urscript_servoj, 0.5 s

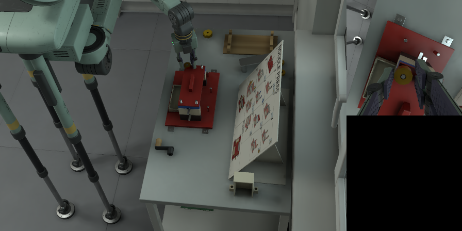R joints -88 111 74 131 64 88 -158, 547 95 131, 0 0 -100, 93 38 0, 32. Torso joints 619. Base. Camera 840 -1179 1560, -17 57 -80, 98 15 -11
servoj([-1.5335, 1.9420, 1.2904, 2.2891, 1.1144, 1.5272, -2.7562])
rq_move(188)
set_torso([0.619])
set_base([0.000, 0.000, 0.0000])

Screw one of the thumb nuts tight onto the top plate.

servoj([-1.5016, 1.8529, 1.2545, 2.2878, 1.1564, 1.6155, -2.2798])
rq_move(222)
set_base([0.000, 0.000, 0.0001])
